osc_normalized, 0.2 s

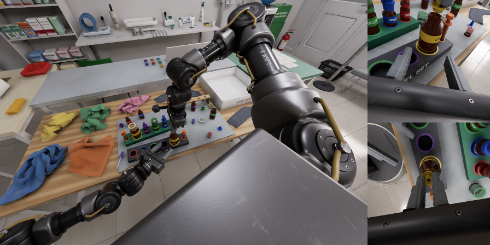R 429 -211 145, 4 17 -99, 96 -28 0, 12. L 398 -136 76, 37 -87 -31, -92 -39 0, 57. Base. Head -36 51. Camera 112 -45 636, 51 -37 -78, -59 -81 0

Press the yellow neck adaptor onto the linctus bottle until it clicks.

[0.002, 0.003, -0.006, 0.000, 0.000, 0.000, 1.00, 0.000, 0.000, 0.000, 0.000, 0.000, 0.000, -0.03, 0.000, 0.000, 0.000, 0.000, 0.000]
